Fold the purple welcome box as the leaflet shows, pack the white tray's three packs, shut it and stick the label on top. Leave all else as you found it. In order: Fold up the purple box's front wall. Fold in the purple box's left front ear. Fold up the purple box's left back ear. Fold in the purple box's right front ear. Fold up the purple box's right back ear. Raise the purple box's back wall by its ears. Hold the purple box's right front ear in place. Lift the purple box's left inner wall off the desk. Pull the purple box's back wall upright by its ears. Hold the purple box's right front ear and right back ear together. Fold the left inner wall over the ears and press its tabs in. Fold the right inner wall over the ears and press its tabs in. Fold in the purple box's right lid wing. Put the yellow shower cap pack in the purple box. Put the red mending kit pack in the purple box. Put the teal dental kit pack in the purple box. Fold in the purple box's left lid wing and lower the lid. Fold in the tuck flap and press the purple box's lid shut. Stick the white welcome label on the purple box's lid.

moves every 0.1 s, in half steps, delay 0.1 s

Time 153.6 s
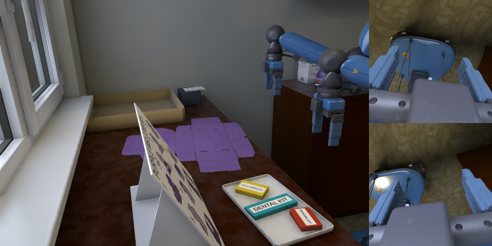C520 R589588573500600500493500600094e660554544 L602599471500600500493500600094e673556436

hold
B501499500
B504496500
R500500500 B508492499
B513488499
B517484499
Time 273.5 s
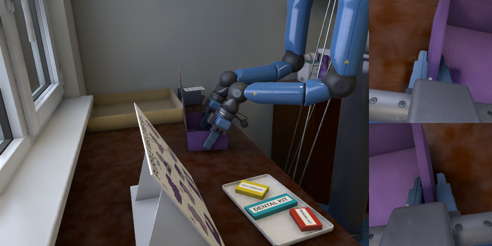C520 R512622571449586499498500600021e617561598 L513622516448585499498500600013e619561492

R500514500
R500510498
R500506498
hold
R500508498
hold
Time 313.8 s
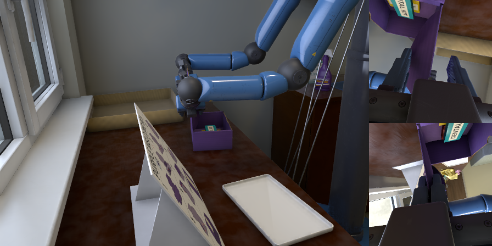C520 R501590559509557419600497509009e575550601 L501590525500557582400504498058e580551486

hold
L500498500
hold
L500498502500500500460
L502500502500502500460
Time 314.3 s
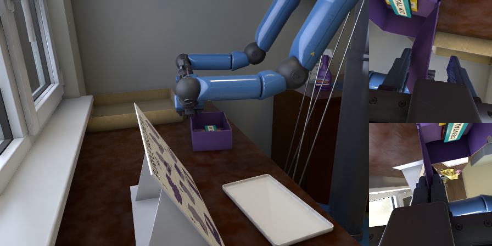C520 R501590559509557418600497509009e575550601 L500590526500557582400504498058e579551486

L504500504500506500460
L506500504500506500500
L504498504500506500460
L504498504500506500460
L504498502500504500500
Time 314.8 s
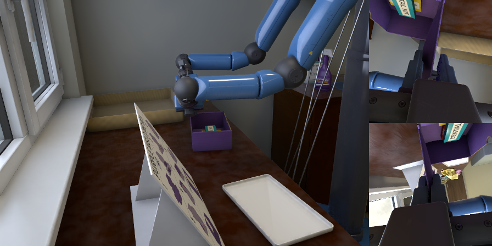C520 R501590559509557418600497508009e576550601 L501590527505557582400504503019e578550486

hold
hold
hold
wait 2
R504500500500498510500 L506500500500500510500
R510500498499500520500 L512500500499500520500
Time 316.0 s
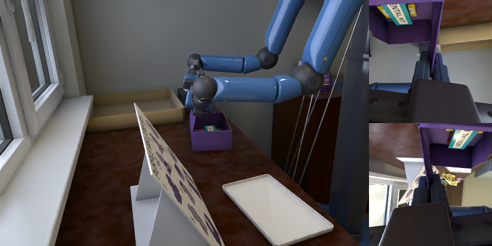C520 R506591559491557418596528509009e589556601 L507591527487557581404472504009e592556487

R518510499499500538500 L520512503501500538500
R518512499499500538500 L520512503501500540500
R518512499499500540500 L520514503499500540500
R518514499499500538500 L518514503499500538500
R516516499499500536500 L516516503501500536500
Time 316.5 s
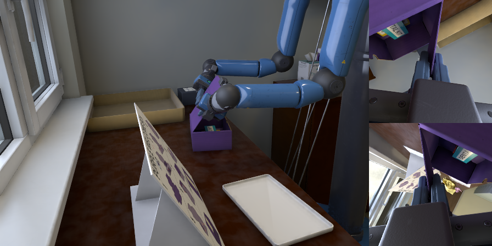C520 R511594559471549418579561509009e606560600 L512594527467549581421439505009e609560489

R512514498499500532500 L514514502501500532500
R510510498499500522500 L510510502499500524500
R504506498500502512500 L504506502500500512500
R500504498
hold
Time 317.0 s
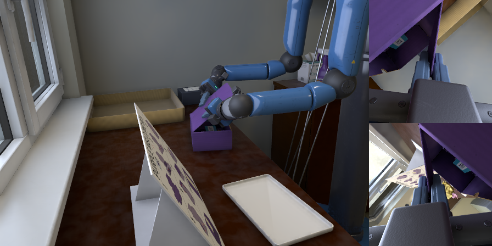C520 R514597559461541418564577509009e615561599 L515596527458541581436423505009e618561490

hold
R500500498500500500515
hold
hold
hold
hold
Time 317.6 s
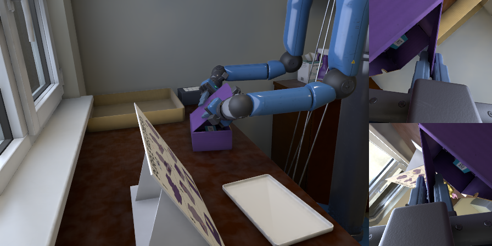C520 R514597559461541418564577509016e615561599 L515597527458541581436424505009e618561490

hold
R502496506
R507490518
R515484533
R521478543
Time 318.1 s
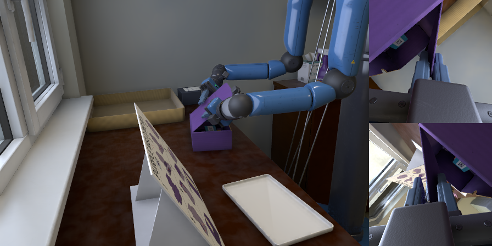C520 R515595562461541418564577509024e616561599 L515597528458541581435424505009e618561490

R522474549
R524474551
R523456545512490502500
R521424537536474509500
R522412515552464514500
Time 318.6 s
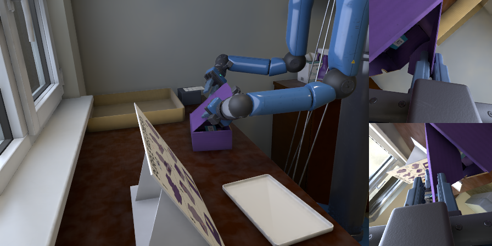C520 R522585575465547419561577518024e619561598 L515597528458541581436424505009e618561490

R521418479558460514500
R520432445558458514500
R519444419556460514500
R517456405553462518500
R519472401551464526500
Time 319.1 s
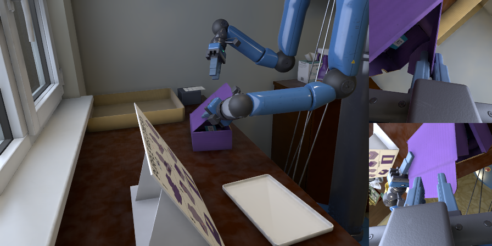C520 R527566563482581445534558574024e607561598 L515597528458541581436424505009e618561490

R521494401549464528500
R521518401549464524500
R517532413544470513500
R512538434530480503500
R505530462516488499500
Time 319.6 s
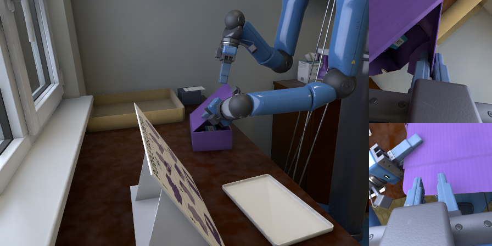C520 R533569537477595479498521598024e601559587 L515597528458541581436424505009e618561490

R500514486506496498500
hold
hold
hold
R510508500500500498500
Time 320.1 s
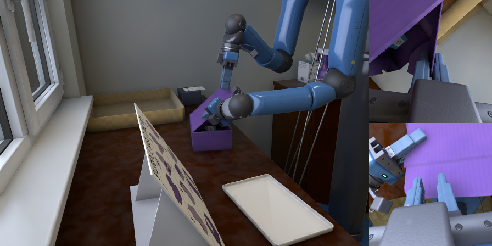C520 R533572534479596483495516599024e599558584 L515597528458541581436424505009e618561490

R520518501502500494500
R526526501504500494500
R526534501504500494500
R524542501 L500500500
R518546501
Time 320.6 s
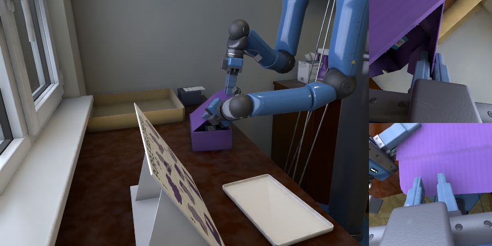C520 R538578534483597485496514599024e603559586 L515597528458541581436423505009e618561490

R506548500
R494550500
R480544499
R472538501
R468528499
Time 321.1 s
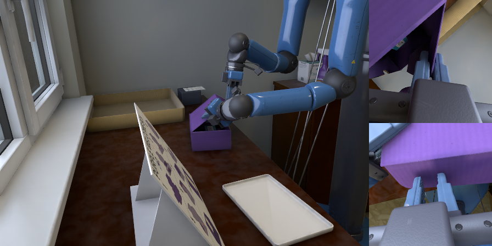C520 R538589534483598486496514599024e606560589 L515597528457541581436423506009e618561490

R474522499 L502498500502500500500
R486520500 L508504502500502510500
R500522500 L512510502499502522500
R504524500 L516514503499502526500
R506526500 L516514501499502526500
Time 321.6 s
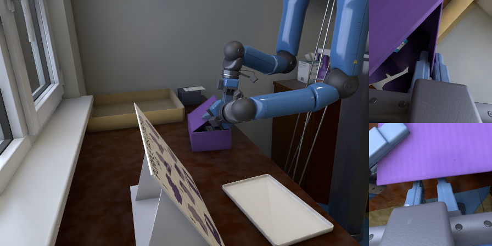C520 R535597534484598486496514599024e605560588 L515598528452536580445417504009e620561490

R508524500 L514516500499504528500
R508522500 L512516500499502526500
L508512500500502514500
R498502500 L506506500500502504500
hold
